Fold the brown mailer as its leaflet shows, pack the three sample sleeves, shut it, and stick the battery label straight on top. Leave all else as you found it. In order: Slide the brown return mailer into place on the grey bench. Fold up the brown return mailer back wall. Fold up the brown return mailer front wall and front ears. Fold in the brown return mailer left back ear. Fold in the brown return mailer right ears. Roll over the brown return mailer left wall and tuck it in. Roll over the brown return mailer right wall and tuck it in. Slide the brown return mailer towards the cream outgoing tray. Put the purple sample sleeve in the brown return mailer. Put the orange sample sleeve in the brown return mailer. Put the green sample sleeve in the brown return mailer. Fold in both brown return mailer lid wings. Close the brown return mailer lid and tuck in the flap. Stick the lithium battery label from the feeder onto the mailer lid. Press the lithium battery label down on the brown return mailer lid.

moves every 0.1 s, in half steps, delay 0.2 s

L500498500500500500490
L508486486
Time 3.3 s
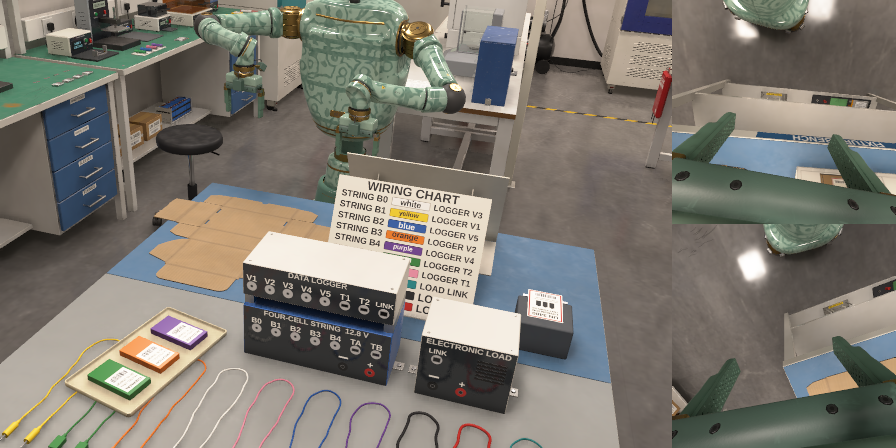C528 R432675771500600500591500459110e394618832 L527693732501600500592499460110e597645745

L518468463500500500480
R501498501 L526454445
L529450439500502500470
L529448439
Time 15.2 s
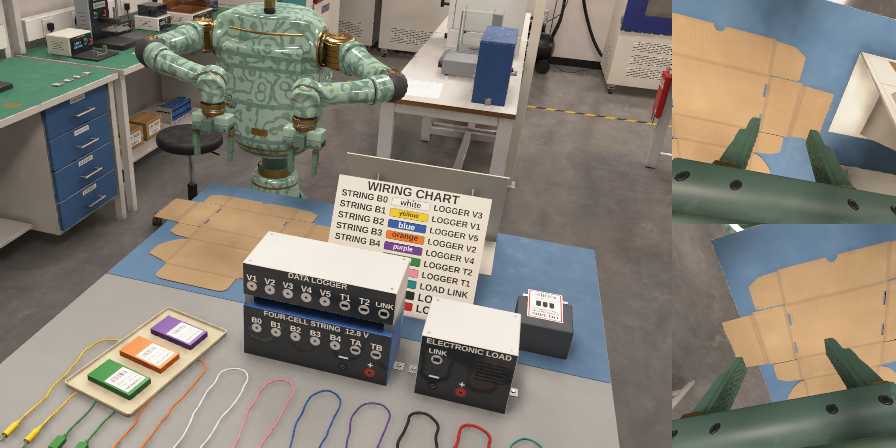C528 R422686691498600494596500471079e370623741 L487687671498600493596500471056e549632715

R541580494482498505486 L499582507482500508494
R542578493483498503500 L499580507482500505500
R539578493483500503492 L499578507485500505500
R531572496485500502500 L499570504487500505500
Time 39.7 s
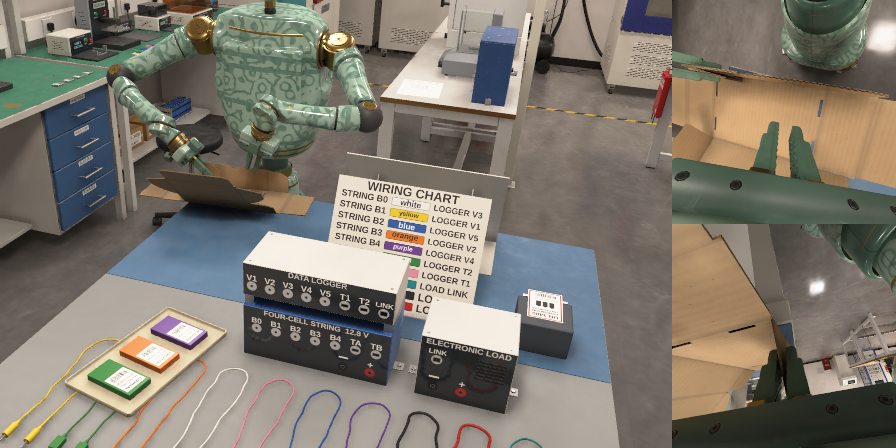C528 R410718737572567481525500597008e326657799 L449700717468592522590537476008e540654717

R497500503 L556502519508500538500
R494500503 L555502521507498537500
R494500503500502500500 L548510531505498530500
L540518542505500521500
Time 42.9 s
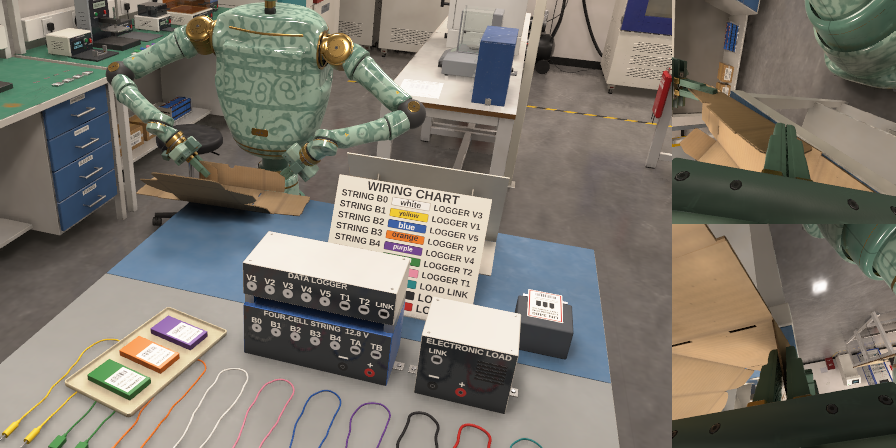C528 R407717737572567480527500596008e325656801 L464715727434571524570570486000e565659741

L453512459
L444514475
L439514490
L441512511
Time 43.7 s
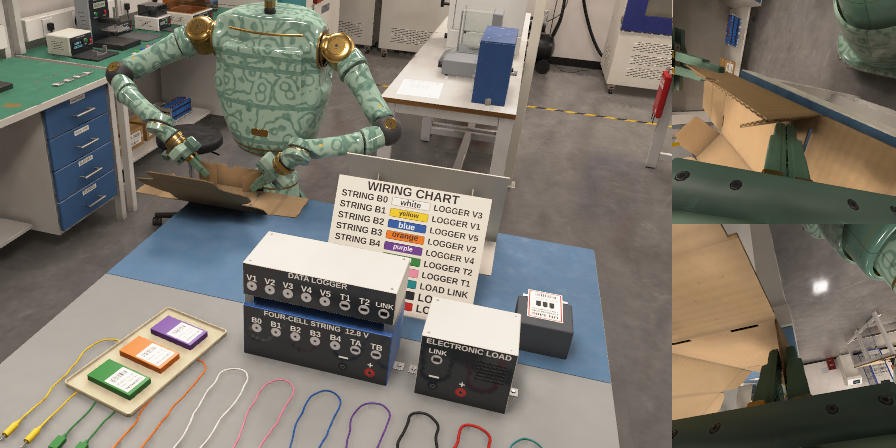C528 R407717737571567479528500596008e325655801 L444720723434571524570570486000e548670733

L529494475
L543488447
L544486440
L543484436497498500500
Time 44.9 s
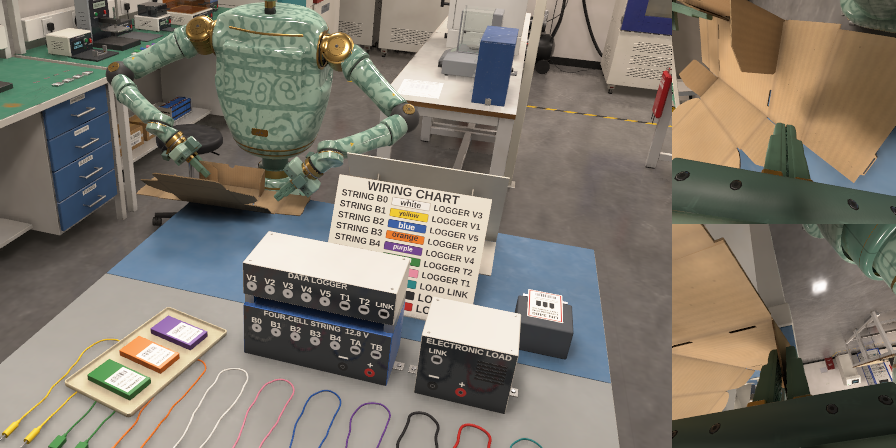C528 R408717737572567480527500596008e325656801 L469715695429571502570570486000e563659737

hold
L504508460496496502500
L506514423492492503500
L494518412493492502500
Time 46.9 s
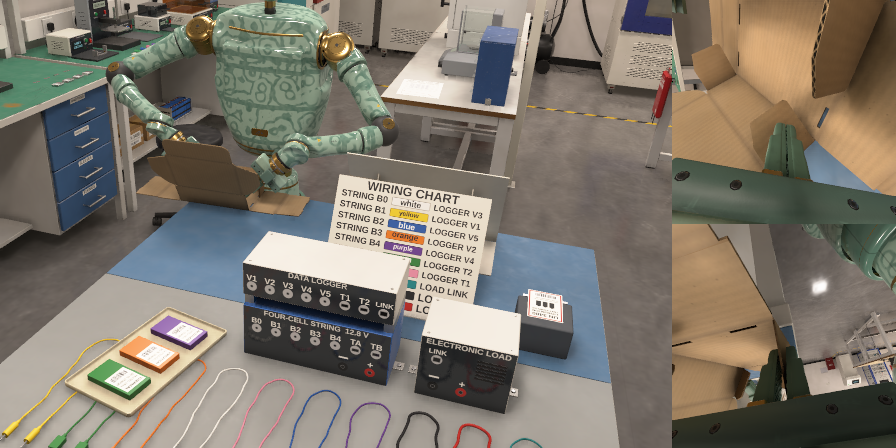C528 R407717737571567480527500596008e325655801 L439716696429570494570570486000e543671730

L529486507
L551478512500500497500
R503500500 L556480511500502492510
R508500497 L561486505501502484500
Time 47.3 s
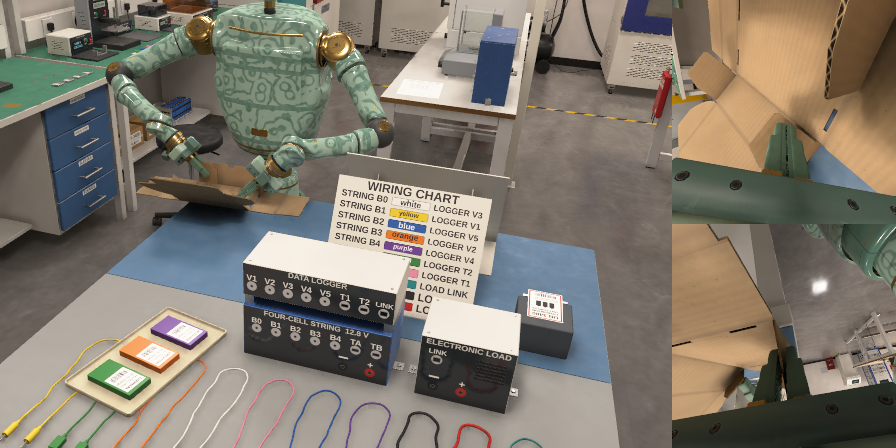C528 R408717737572567479527500596008e325656801 L442715697429570494570570485000e546669731

R517500491501498501500 L569490499501502479511
R519500488501496501500 L573496494502502474500
R519500488500496500500 L571500495503502470513
R519500488501496499500 L566504496502502469500
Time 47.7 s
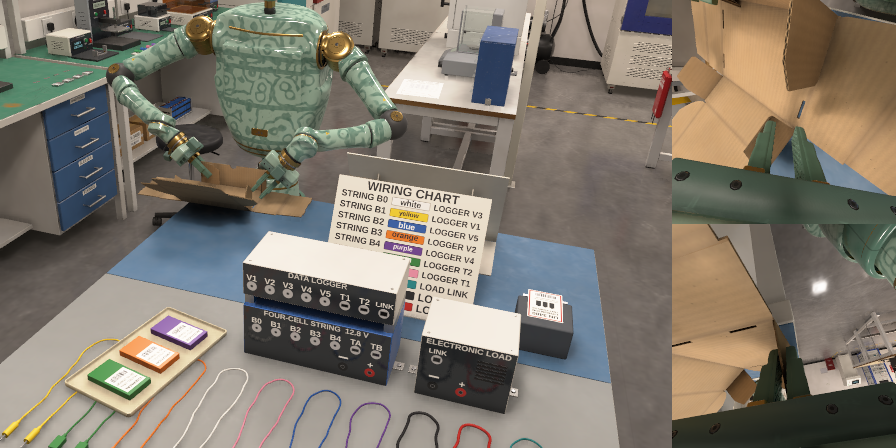C528 R410717735571567481526500596008e326657798 L456713697440580495579559485021e554662730

R519500488 L561504499502502469515
R519500488500498500500 L558508502503500467500
R521498489500496500500 L554508504503500467513
R519498488 L553510505503500467500
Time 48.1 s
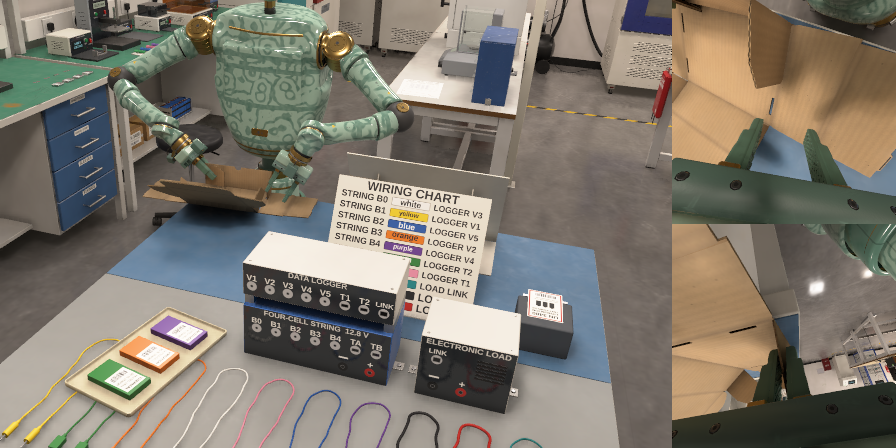C528 R414717733572567482524500597008e328659794 L469714697459591497590540485049e557656729

R519500488500496500500 L551512504503500467511
R519500488 L550516502503500467500
R521500489500496500500 L547518502503500467507
R519500488 L543522501503500467500
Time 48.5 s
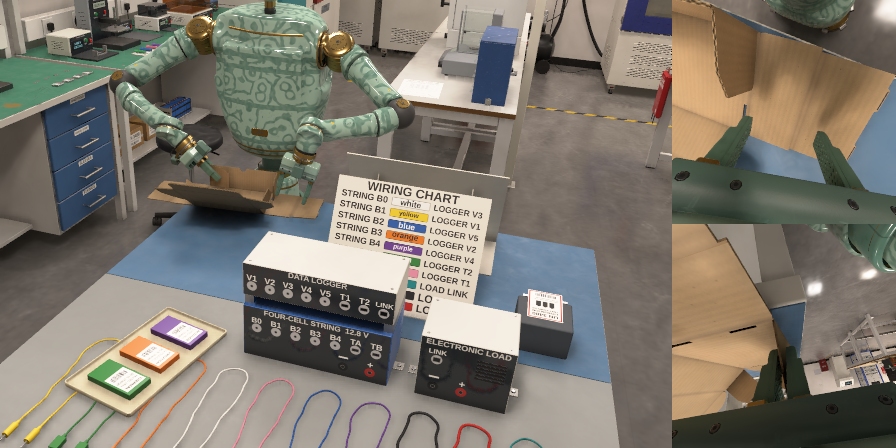C528 R418717730572567484522500598008e331660789 L480716698481598499597519486073e556653727

R519500488 L538524500502498469500
R512500492501498499500 L523524499501498482500
L509526503
L502526504
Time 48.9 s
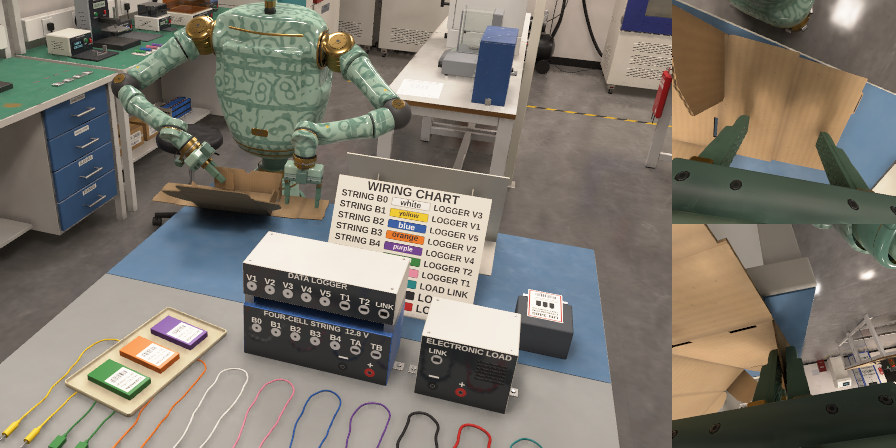C528 R422717727573567485520500598008e333662786 L488721697501600500599499487080e553653724

R500498503500500500500 L499522501
L500514500
hold
R500500500
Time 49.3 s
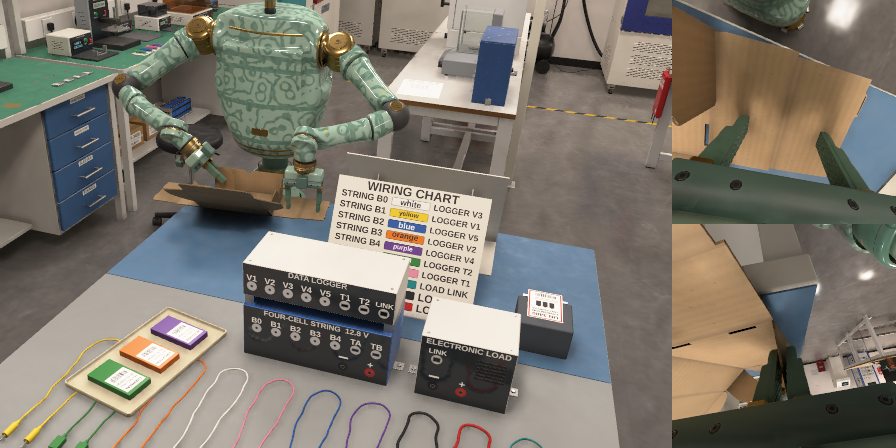C528 R422717728573567485520500598008e334662786 L488724698501600500599499487080e552655725

hold
R500498500503500500505
hold
hold
R499500499500498500500
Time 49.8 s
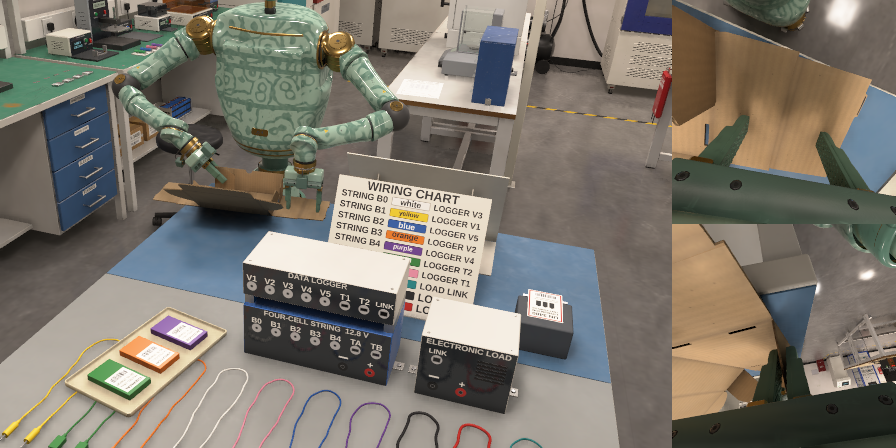C528 R422717728573567485521500598013e333662786 L488724698501600500599499487080e552655725

hold
R500494500500496500500
R502490504500492500516
R496488504499492501500
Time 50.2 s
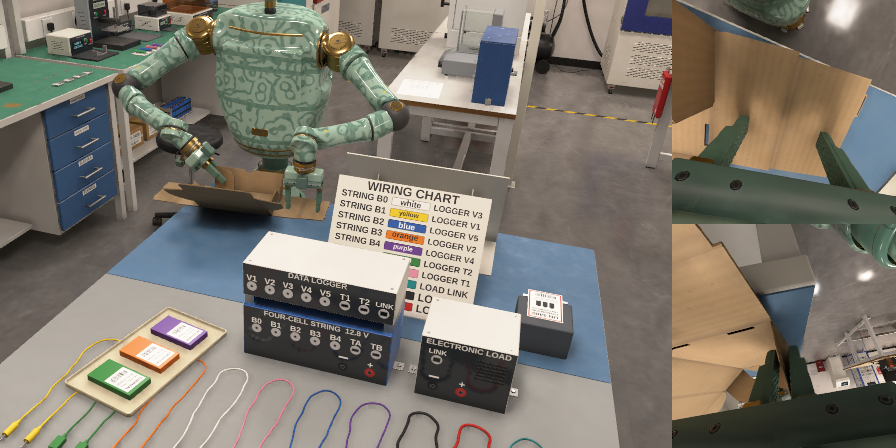C528 R422717728573567485520500598013e333661785 L488724698501600500599499487080e552655725

R490488505500496500533
R485488502500498500500
R480486504500498500516
R473482502
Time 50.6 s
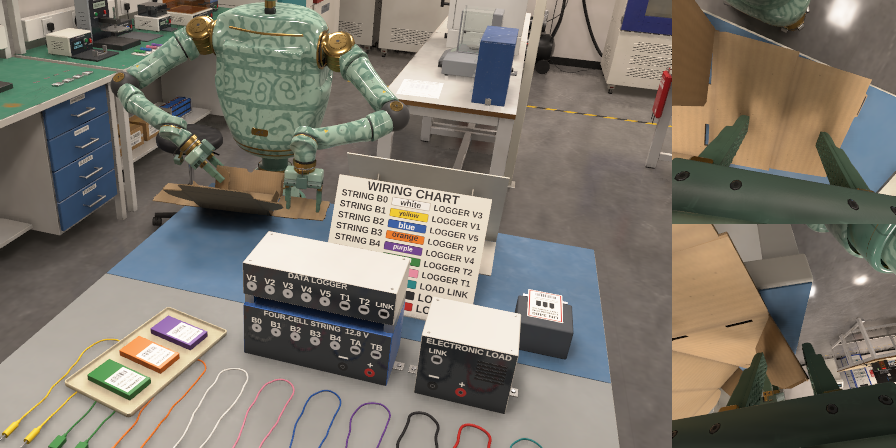C528 R421715729573567488516500599047e332660786 L488724698501600500599499487080e552655725

R468478503500500500512
R462476500501500501500
R463472499503500506507
R467466491503500514500
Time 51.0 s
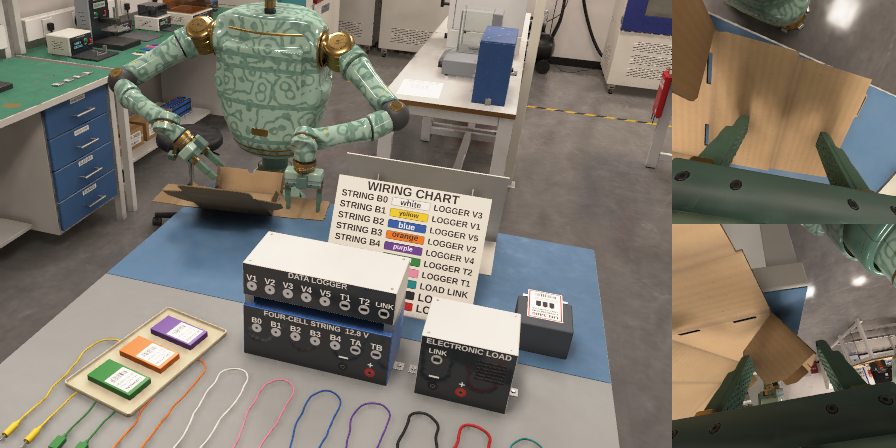C528 R415711730573567488515501599075e328656790 L488724698501600500599499487080e552655725

R473460485504500523507
R482462478505500530500
R491468475505500532506
R499478472506500535500
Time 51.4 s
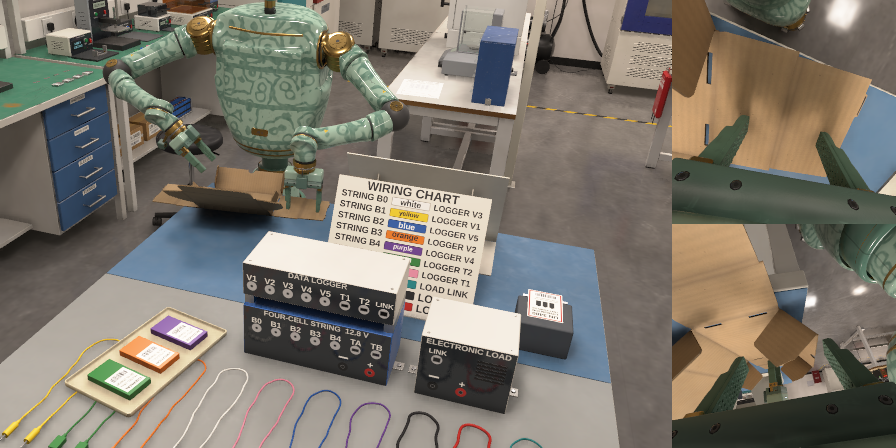C528 R408703728564576490516500599089e326648786 L488724698501600500599499487080e552655725

R504488469506498538505e531458425
R509494467506500538500
R512498467506500538503
R513502468506500535500
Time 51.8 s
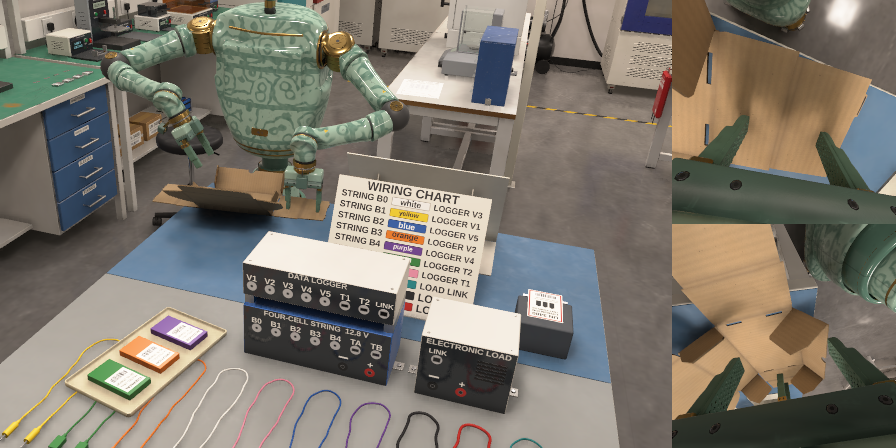C528 R408698722543590493515500599100e332640771 L488724698501600500599499487080e552654725

R513502468506500535504
R512500470506500538500
R510500471506500535503
R508500480502500521500
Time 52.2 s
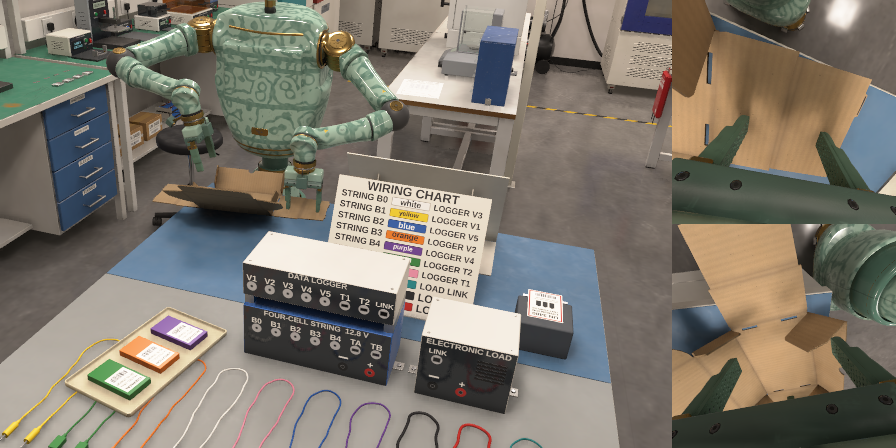C528 R411699716518598497515500599107e345633756 L488724698501600500599499487080e552654725

R503500491500500508500
hold
hold
hold
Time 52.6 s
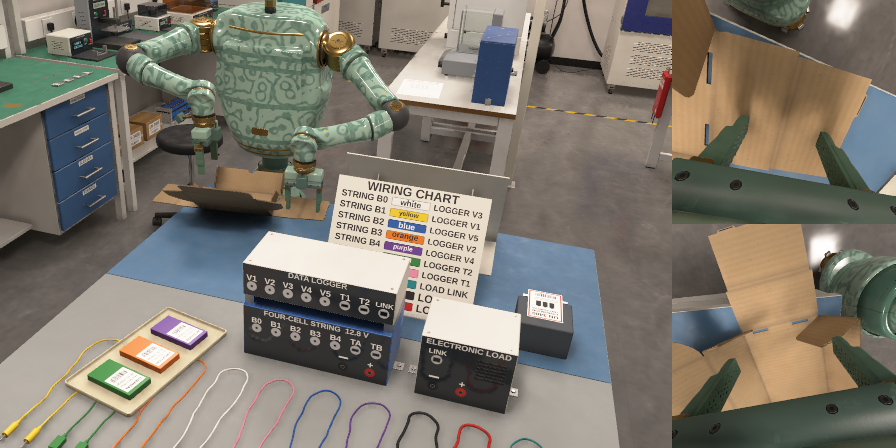C528 R412698712505600499516500599110e350630752 L488724698501600500599499487080e552654725

hold
hold
R503500497
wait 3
R496500475507510498500
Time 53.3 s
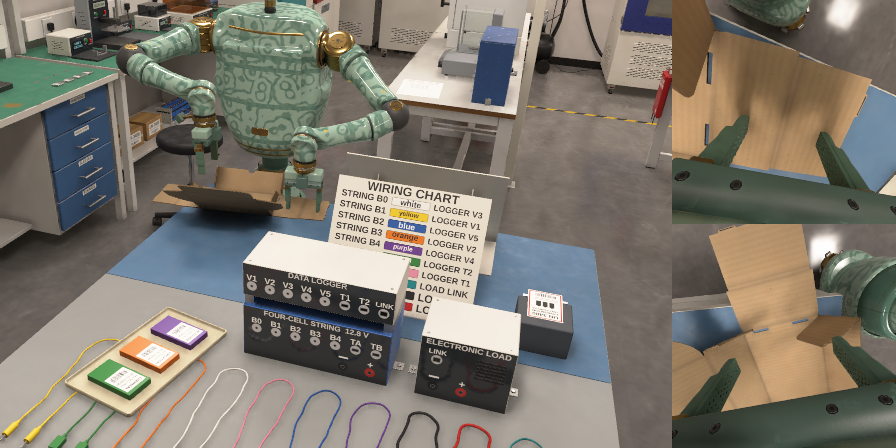C528 R412698712505600499515500599110e350630752 L488724698501600500599499487080e552654725

R491500451514518497500
R493506452514516497500
R495514468510512498500
R498520485
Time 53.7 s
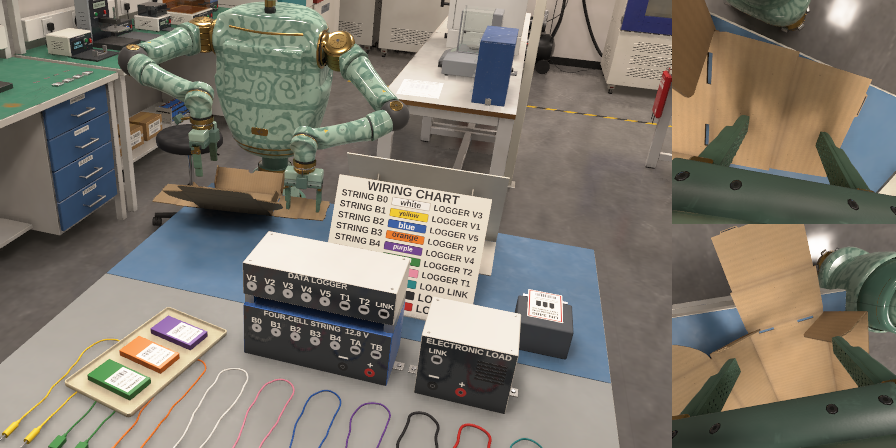C528 R411698706506600505523494597110e354630749 L488724698501600500599499487080e552654725

R498524493
R500522497
R500518500
R503514508
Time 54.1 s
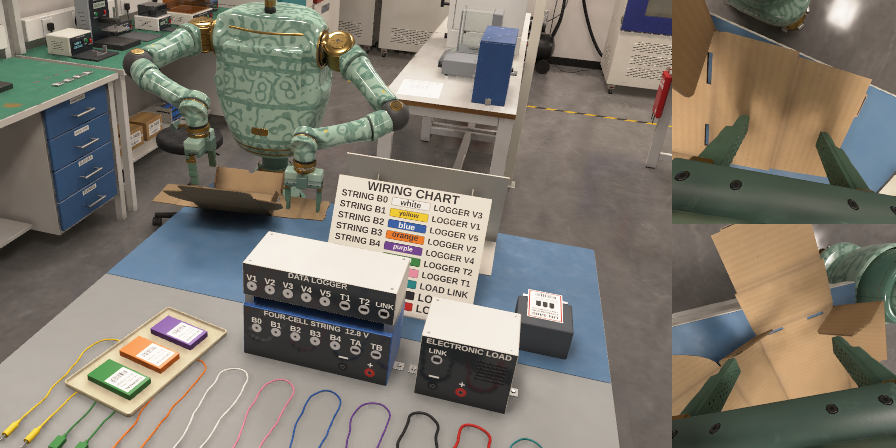C528 R410703703507599508527490596110e356633748 L488724698501600500599499487080e552654725

R505514518501500499500
R504512523 L501508501
R505512524504500498500 L503502500
R505512524 L503496500
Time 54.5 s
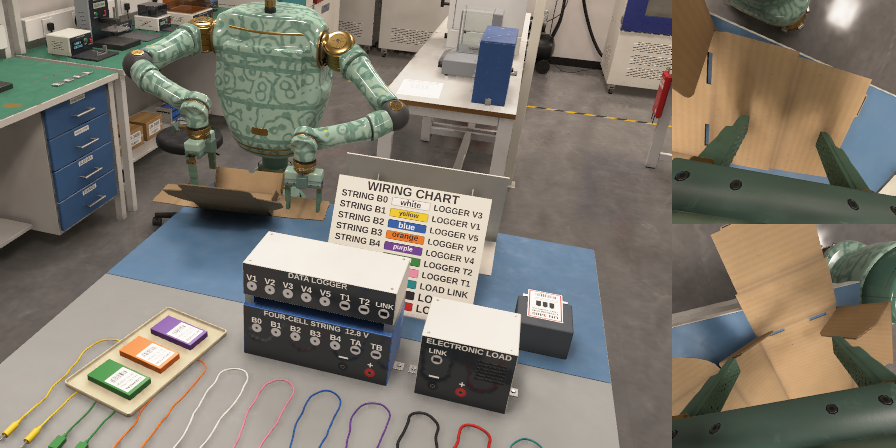C528 R410703704506600505527494596110e354633749 L488724698501600500599499487080e552654725

R505512527 L503492500500502500495
R505514527508498497500 L504488498
R504514525 L507490498501500499496
R504514525 L510492498
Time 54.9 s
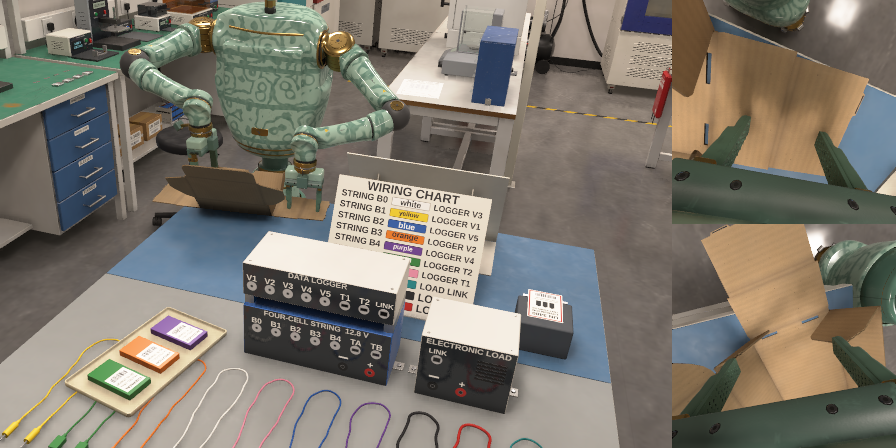C528 R411703708506600504528495596109e353633750 L488723698501600500599499486075e553654725

R502516524 L513494498499500499496
R502520524500500500500 L511494500499500499500
R502522524494500500500 L510494498500500500496
R502522515 L510494498501500499500
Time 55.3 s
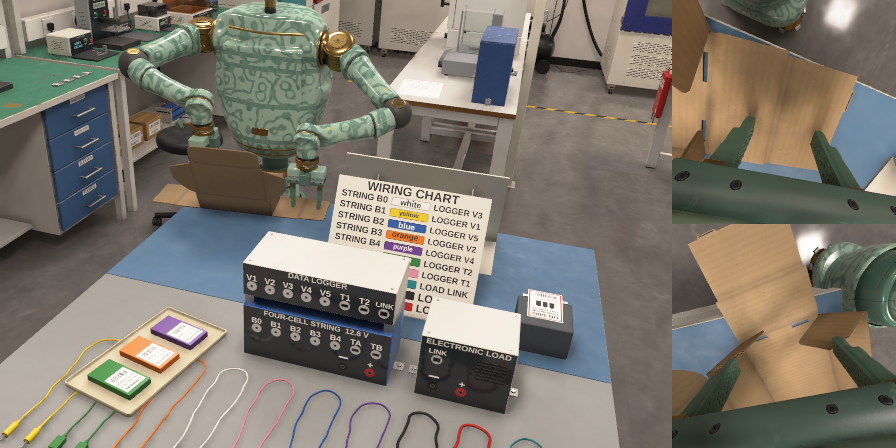C528 R412704712506600504527495596109e351633752 L490721698502600500599498487067e555652725

R497524509 L510494498501500499495
R494524503 L510494498
R493524499500498503493 L513496495499500499494
R493524496499496504500 L514496497
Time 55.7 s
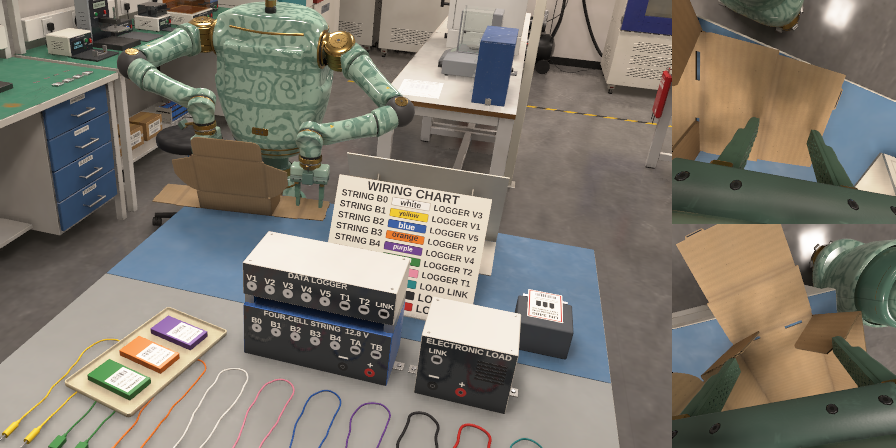C528 R413705715507600503528496596109e350633752 L493720698502600501599498487058e556651726

R493526496497496503486 L513496498500500497494
R491526497497496503500 L513496498
R490524499497496503493 L514496497501500499494
R490526499499494504500 L514498497
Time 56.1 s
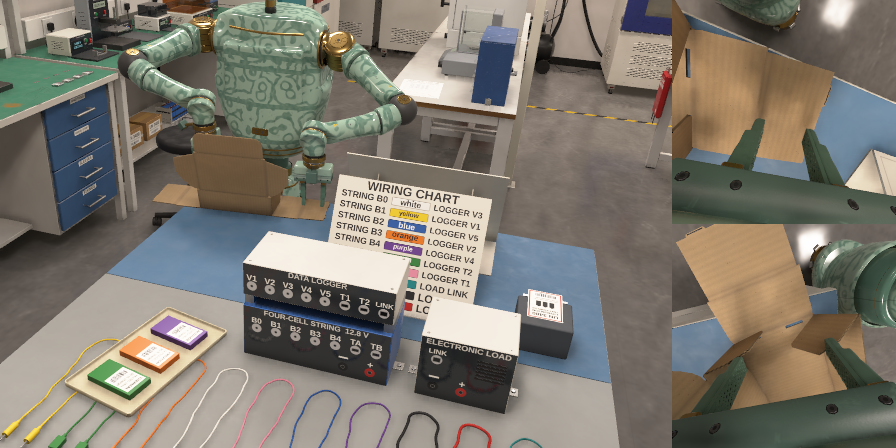C528 R413705714507600503527495596093e351634752 L496719697504600500599496487046e558650727

R492524500499494504493 L514496497499500499495
R493526499497494503500 L515496498
R493524499497494503494 L515496498500500497494
R494524500497494503500 L513498498
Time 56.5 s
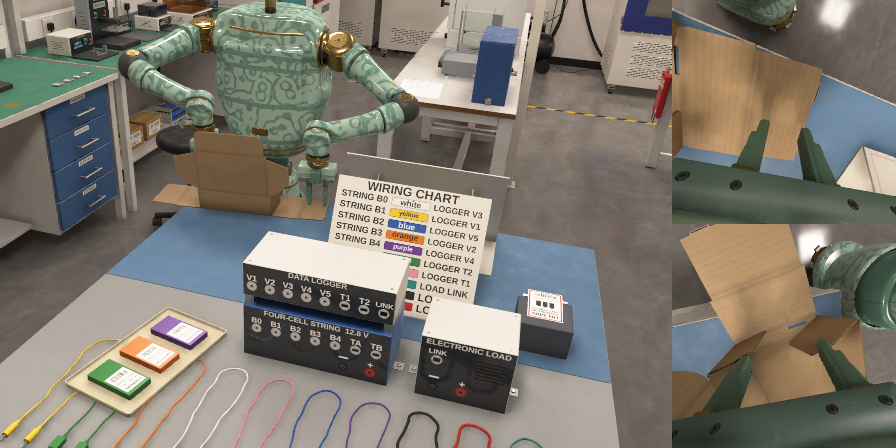C528 R412705713507600503525495597077e351634752 L500718697504600499599496486035e560648728

R494524500497494503494 L514496497501500499494
R494526500497494503500 L515496498
R494524500497494503494 L515496498499500499494
R494524500496492502500 L513498498
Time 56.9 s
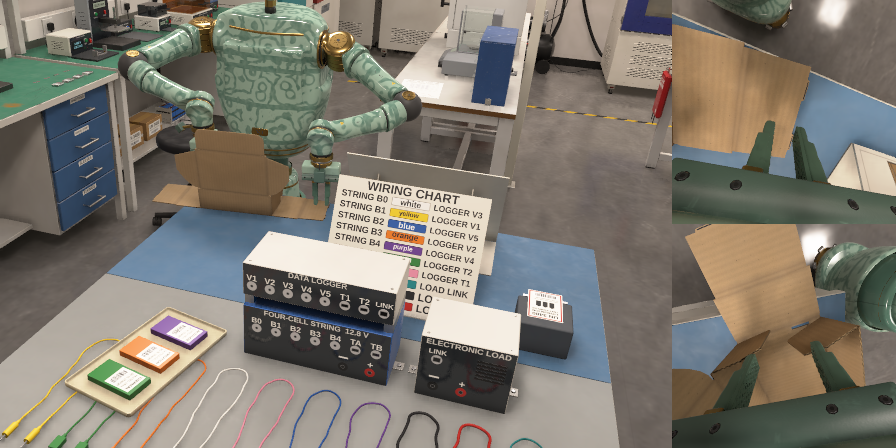C528 R412706712507600502523496597062e351635752 L502717696505600500599495486023e562647729

R496522499494492503495 L513498498500500497495
R497524500494492503500 L515496498
R497522500494492503495 L515496498501500499488
R497524500493492502500 L514498497
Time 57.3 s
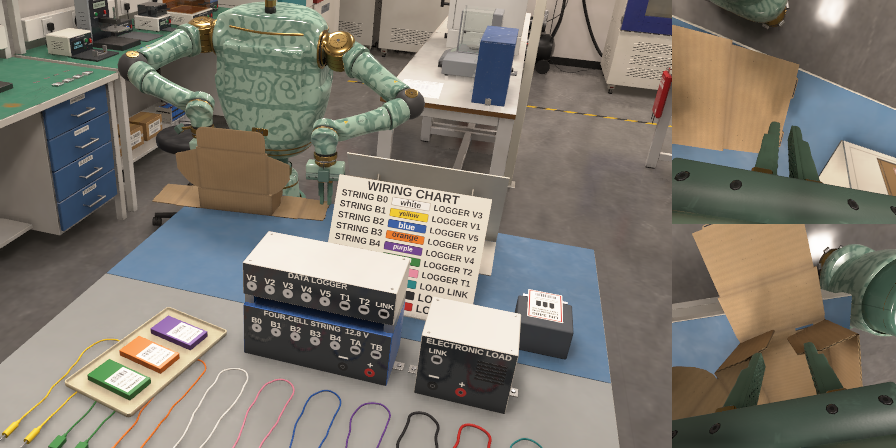C528 R411707711505600499519500598047e351635752 L505717696507600499599493486012e564646730

R497522500493492502496 L514498497
L515496498500500497500
L514496497
R497518503500498500500 L508498497
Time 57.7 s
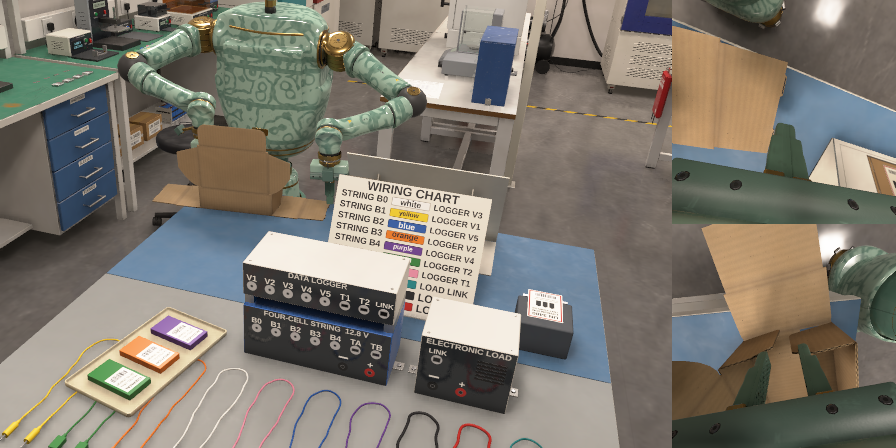C528 R411708710504600494515505599034e350636753 L509716696507600500599493486000e565644732

hold
hold
hold
R499520504503498500500 L497526500
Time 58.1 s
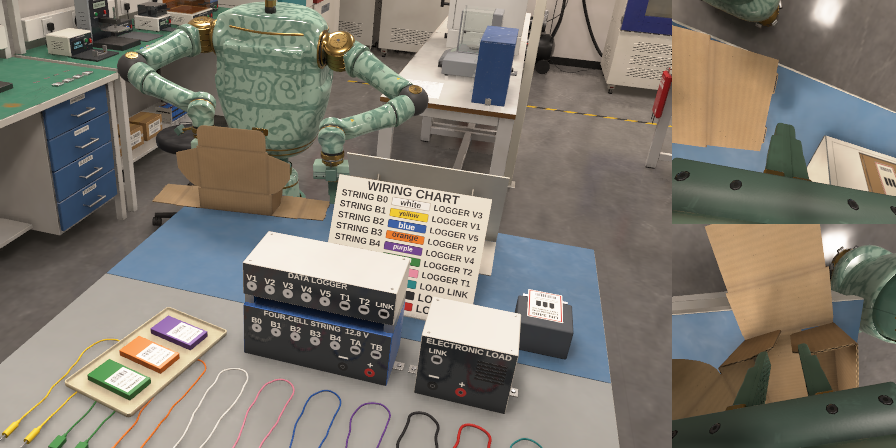C528 R411708710504600493515506599034e350636753 L511716696508600500599492486000e566644732

R497522506506498500500 L494550500
L492550500
R497522506506498500496 L492536500
L486520501
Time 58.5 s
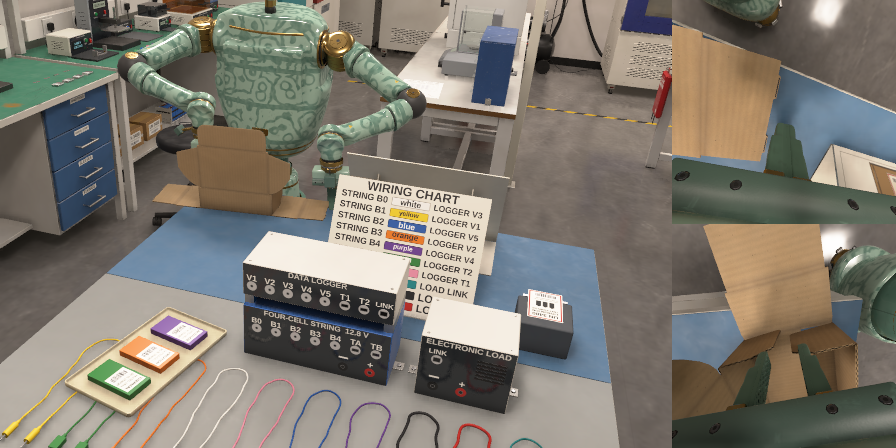C528 R411708711505600495515505599034e350636753 L510723696508600500599492486000e564648732

R499520504 L483508503
L482510502
L482508502
R499520504503500500500 L482504502502502507500
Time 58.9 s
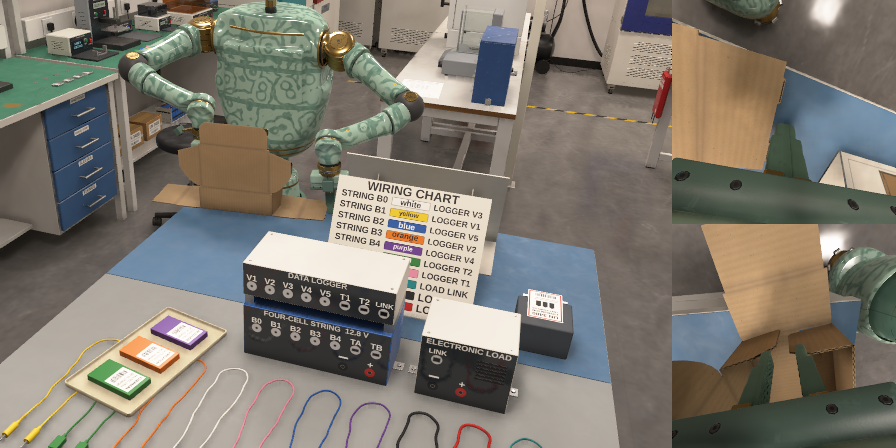C528 R411708711505600496514504599027e350636753 L509724696510600499599490487000e563649731

L486498501502502515500
L490486502504500525500
L487472502505500532500
L485464502507500537500
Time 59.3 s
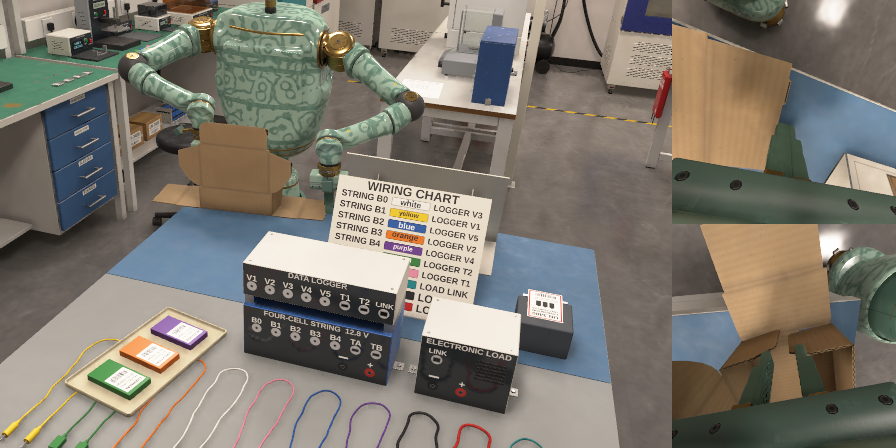C528 R411708711505600496514503599027e350636753 L507724696500600501599500486000e565648733

L485462502506500538500
R497518503 L482460502506500538500
L479458502506500538500
L475458501506500538500
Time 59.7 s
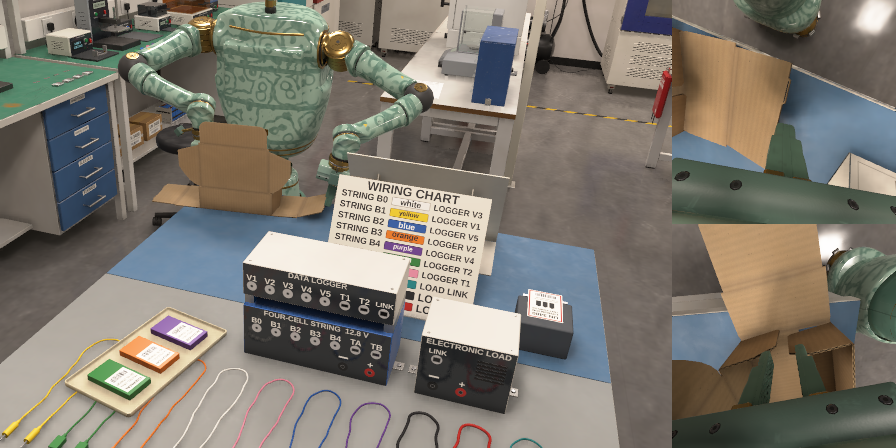C528 R411708711505600496515503599027e350637753 L505716697475597505596526487000e572642738

L472458501506500538500
L469460501504498537500
L465460503504498537500
L461462504506500538500
